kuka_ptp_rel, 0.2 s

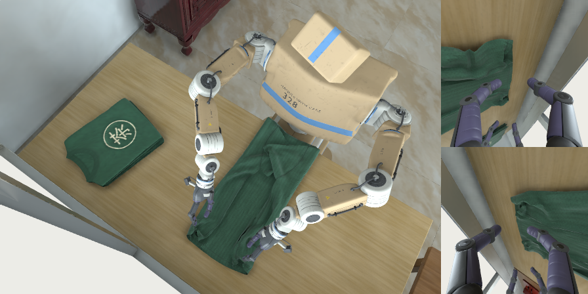R joints 107 11 -110 62 -45 -1 -27, 655 -100 896, 59 26 -77, -81 20 -55, 46, tips 0 -32 146, 0 30 147. L joints 108 12 -112 63 -44 0 -26, 655 106 895, 59 -26 -77, 81 19 55, 46, tips 0 31 146, 0 -31 147. Torso joints 385. Base. Camera 818 90 2117, -33 -22 -92, -57 82 1

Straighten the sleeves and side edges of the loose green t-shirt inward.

R: PTP_REL {A1 -1.00, A2 -0.81, A3 1.86, A4 -0.01, A5 -1.24, A6 -3.12, A7 5.66}
R: GRIP(46.5)
R: SET_index({index_x 0.0, index_y 1.0, index_z 0.0})
L: PTP_REL {A1 -1.02, A2 -0.73, A3 1.80, A4 -0.21, A5 -1.28, A6 -2.94, A7 5.65}
L: GRIP(46.8)
L: SET_thumb({thumb_x 0.0, thumb_y 1.4, thumb_z 0.0})
